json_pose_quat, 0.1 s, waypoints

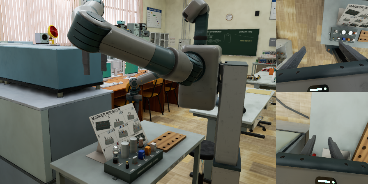R 593 -471 132, -1 1 -100, -97 24 1, 48. L 454 299 580, 0 0 -100, 0 -100 0, 128. Base. Camera -97 1180 709, 36 -91 -21, -93 -37 2
{"right": {"position": [0.593, -0.471, 0.132], "rotation": [0.002, 0.616, -0.788, -0.007], "gripper": 0.048}, "left": {"position": [0.454, 0.299, 0.580], "rotation": [0.001, -1.000, 0.000, 0.000], "gripper": 0.128}, "base": [0.000, 0.000, 0.000]}

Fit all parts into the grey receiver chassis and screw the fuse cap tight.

{"right": {"position": [0.626, -0.452, 0.084], "rotation": [0.000, 0.619, -0.785, -0.002]}, "left": {"rotation": [0.000, -1.000, 0.000, 0.000]}}
